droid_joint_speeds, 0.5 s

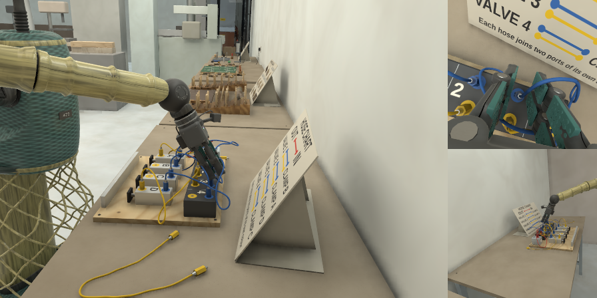R joints 113 42 64 103 -94 -53 41, 847 -134 116, 44 19 -88, 39 -92 0, 25. Torso joints 583. Base. Camera 1202 -1001 501, -33 88 -33, 93 36 3

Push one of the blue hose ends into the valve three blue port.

[0.16, 0.04, 0.10, -0.03, 0.29, -0.27, -0.18, 0.74, -0.001, 0.000, 0.000, 0.000]
